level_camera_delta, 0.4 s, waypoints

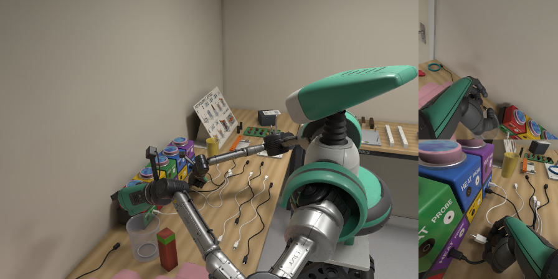R -132 872 1286, -50 86 -4, 34 25 91, 0, tips 17 38 106, 20 53 107, 6 45 63, -10 42 56, -22 42 51. L -247 538 794, -20 46 86, 93 -18 31, 15, tips 18 -26 107, 17 -68 107, 6 -43 74, -10 -40 67, -21 -39 60. Base. Camera 895, -2 43 90, 100 4 0

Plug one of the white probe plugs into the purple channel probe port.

R499502501500500500500t502513493i501489493m500500500r500500500l500500500 L501500500500500500501t500500500i500500500m500501500r500500500l500499500 B500500500
